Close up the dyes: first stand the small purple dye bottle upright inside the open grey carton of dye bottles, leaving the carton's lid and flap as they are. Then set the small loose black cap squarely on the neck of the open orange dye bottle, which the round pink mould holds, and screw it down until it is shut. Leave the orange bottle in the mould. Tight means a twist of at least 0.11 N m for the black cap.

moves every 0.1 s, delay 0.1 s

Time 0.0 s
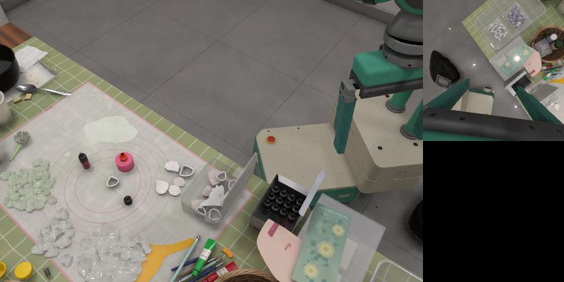C552 R570625346512599491402510486128e487573411

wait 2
R501501501500499499500
R502503502501498497500e497500503
R504505503501497495500e495499506
R506506503501496493500e493499508
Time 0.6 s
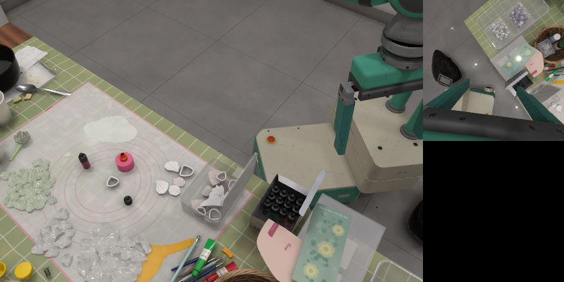C552 R571626346515599492402513484128e487573412

R507507504501495491500e492501511
R509507505500494489500e490501513
R510507504499494487500e488501516
R510507503499494485500e487501518
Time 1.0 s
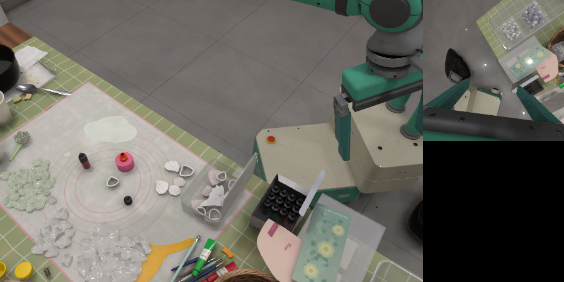C552 R574629348529596494407527476128e483573416

R509505502498495483500e486502521
R509502499496497481500e485502523
R506500496494499480500e484502526
R502498491492501480500e484503528
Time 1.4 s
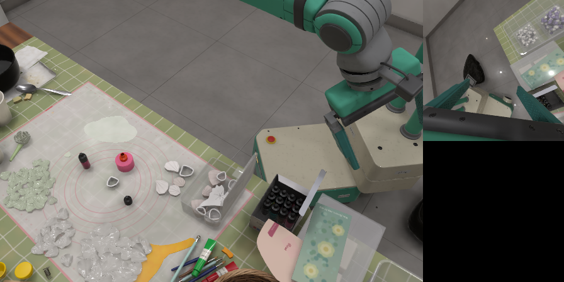C552 R578631348552585493418548469128e478573424

R497495486490503480500e484503529
R489493481488507481500e485503531
R479493475486511483500e485502534
R469494471484514485500e485502535
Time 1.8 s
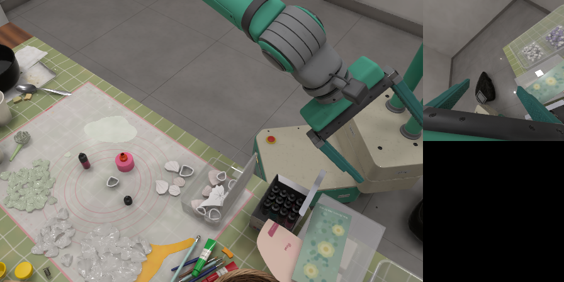C552 R576629341572565477431564465128e471574436

R457495468483517488500e486502537
R443498468483521491500e488503538
R430503470484524495500e489502538
R418509474486527499500e491501538
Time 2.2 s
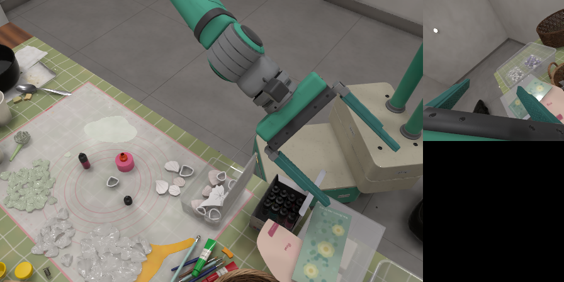C552 R555628328571544445433566467128e465575451

R407515481488529503500e492501538
R398521491490530506500e494500538
R393527502494531509500e495500537
R389533515498532512500e497499536
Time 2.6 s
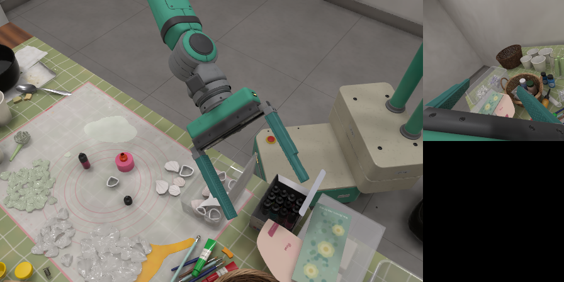C552 R515635321539535415420559488128e462576467

R391534527501530514500e498499534
R396536538504529514500e499498532
R403538548507527514500e500498529
R412537556509525514500e501498527
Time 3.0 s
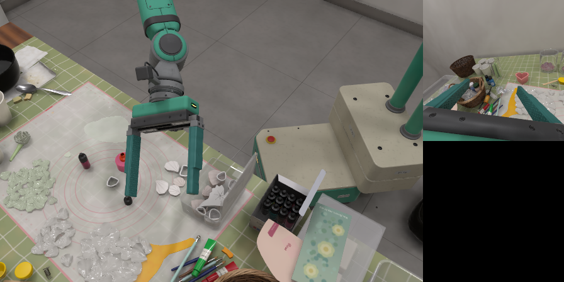C552 R470650334493541409413542525128e461576482

R421535561511523513500e502498525
R432532562513521511500e502498522
R443529561513518509500e502498518
R454525557512515508500e502498515
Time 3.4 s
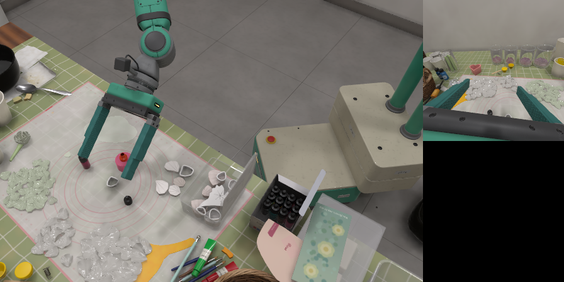C552 R438665360458550424420520557128e461576494

R464520550511513507500e502499513
R474515542509510505500e502499510
R481511531507507503500e501498506
R488507521505505502500e501499503
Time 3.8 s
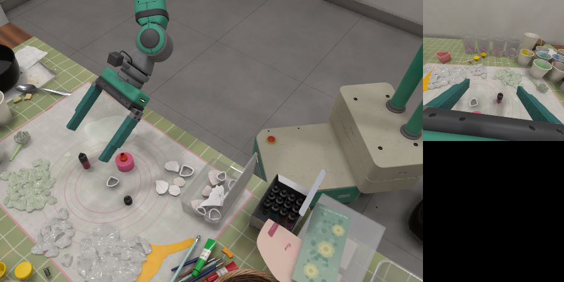C552 R423673381442555440430504571128e463576501

R495504509
R498501502501501500500
hold
R500500500
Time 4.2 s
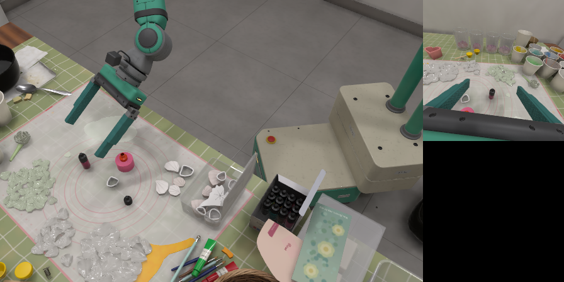C552 R421674384439557444432500574128e463576502

hold
R499503499500500500460
R496510496500500500460
R493516494500500500460
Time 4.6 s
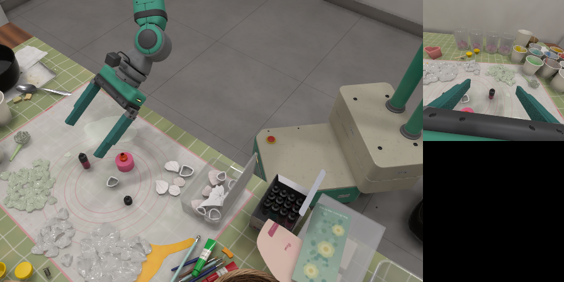C552 R420675384439557444432500574108e462576501

R491519493500500500460
R491518493500500500460
R493515494500500500476
R495509496
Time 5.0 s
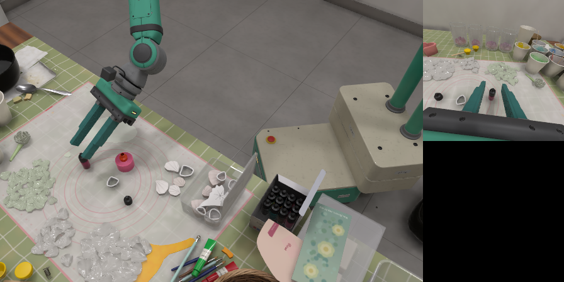C552 R417683381439557444432500574031e462583498

R498504498
R499501500
hold
hold
R500500500500500500470
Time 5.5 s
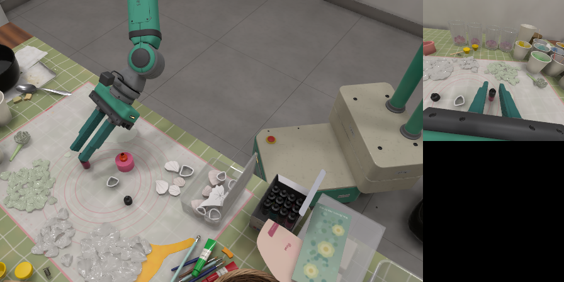C552 R416685380439557444432500574030e462585497

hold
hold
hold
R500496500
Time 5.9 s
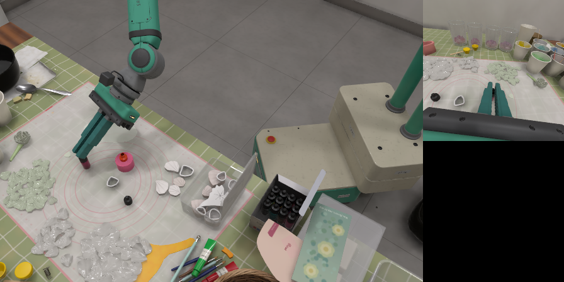C552 R416685380439557444432500574008e462586497

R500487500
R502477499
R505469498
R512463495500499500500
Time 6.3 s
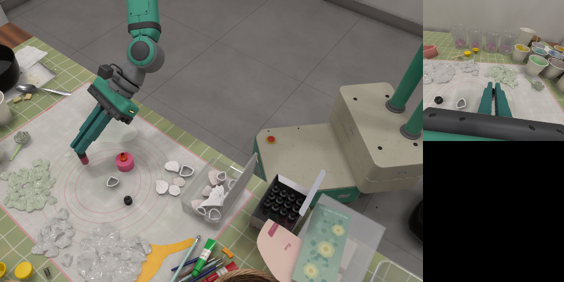C552 R417678380439557444432500574008e462581497

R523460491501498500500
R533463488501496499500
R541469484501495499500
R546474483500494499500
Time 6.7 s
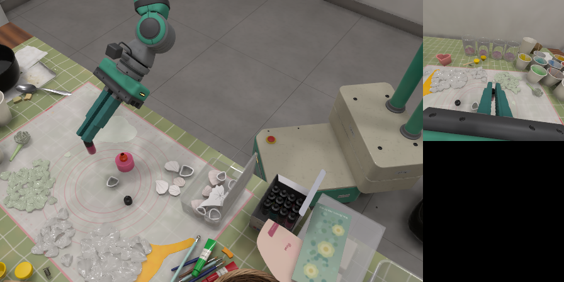C552 R427662376442557442429500571009e462566496

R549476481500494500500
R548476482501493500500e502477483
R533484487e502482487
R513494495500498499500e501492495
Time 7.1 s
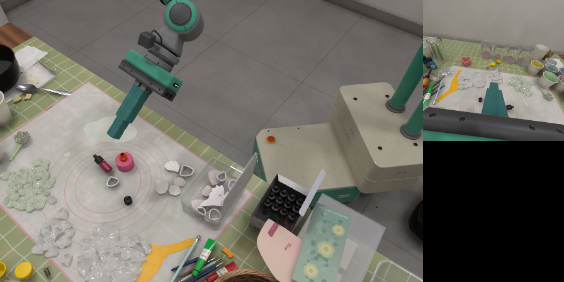C552 R448652369447558438423499564000e463557491

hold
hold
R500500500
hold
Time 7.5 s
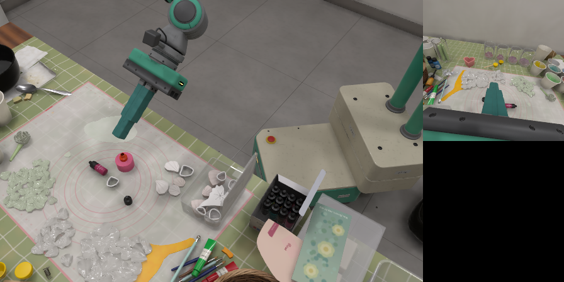C552 R449651368448558437423500564000e463555489

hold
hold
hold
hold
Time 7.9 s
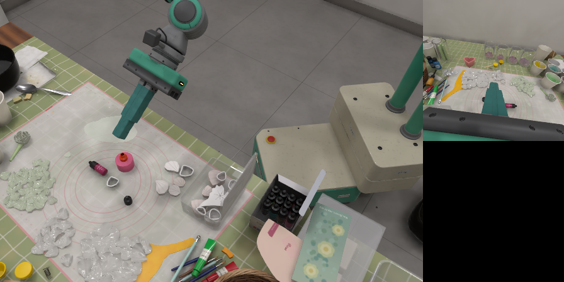C552 R449651368448558437423500563000e463555489

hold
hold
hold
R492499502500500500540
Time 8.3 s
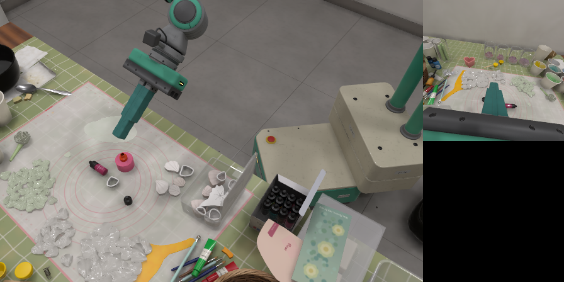C552 R449651368448558437423500563000e463555489

R484498504500500500540
R478499506500502496540
R476500506499504492515
R478501506499506487500
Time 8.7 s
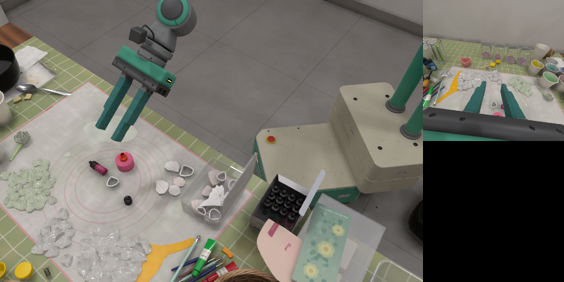C552 R442651370449560438424503565046e464553492

R482503506499508482500e504487503
R484503505499511479500e503491503
R484503506500512478500e502494502
R483504506501513477500e501494498
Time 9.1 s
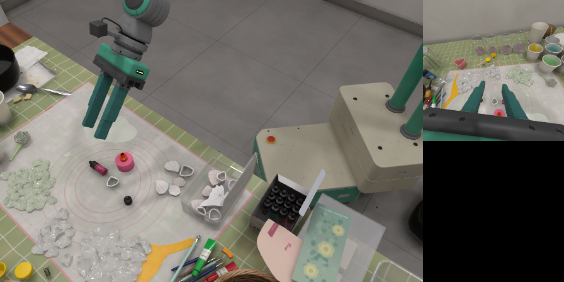C552 R434652372459572443437523574046e465549494

R483505507501514477500e500499496
R484509506501515478500e498506495
R486512506502516478500e496512493
R489514505503516479500
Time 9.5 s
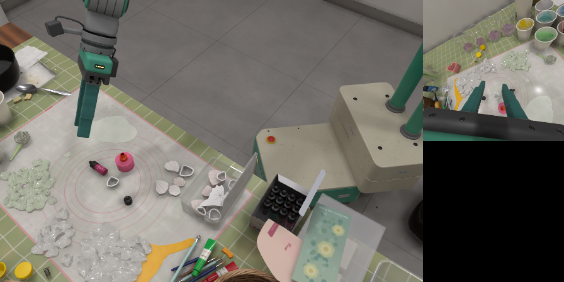C552 R427655375474583452464538585046e465549493

R492516505504516479500
R496519504505516479500
R498520503506517480500e495523482
R500521503507517481500e496519478
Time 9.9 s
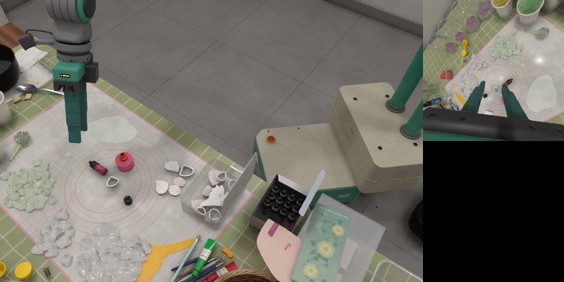C552 R424663377491592461498539592046e462559489

R502520503508517482500
R503521502509518482500
R503520502509518483500
R503519502509516485500
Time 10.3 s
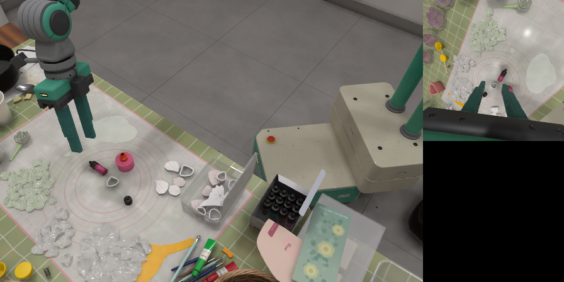C552 R424671378508596473532523592046e461568479

R503517502509515487500e502517472
R503518502508513489500e502515474
R501517502507510492500
R501520501504506495500
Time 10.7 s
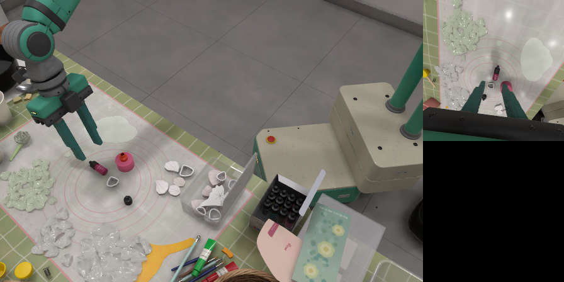C552 R426679379522596481553504585046e462576468

R501521500502503498500
R500519501
R500514500
R499507500
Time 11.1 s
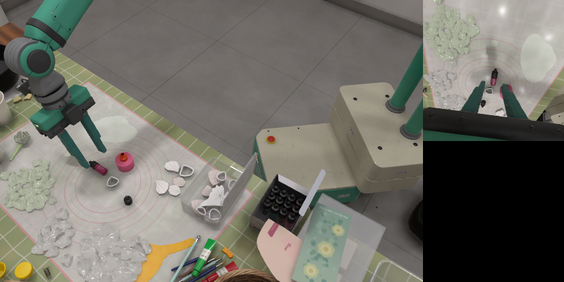C552 R426687379524596483557500582046e463583463

hold
hold
R500500500
R500501500
R500507500
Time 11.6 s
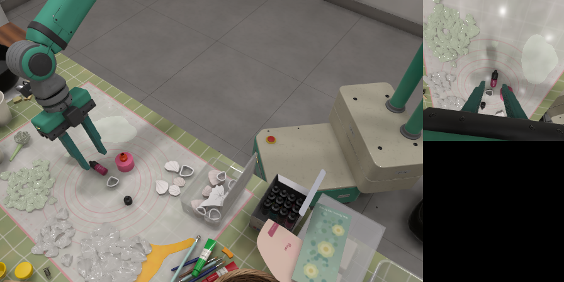C552 R426688379524596483557500582046e463585463

R500514501e502508494
R500518501e502510493
R500518501
R500515501500500500500
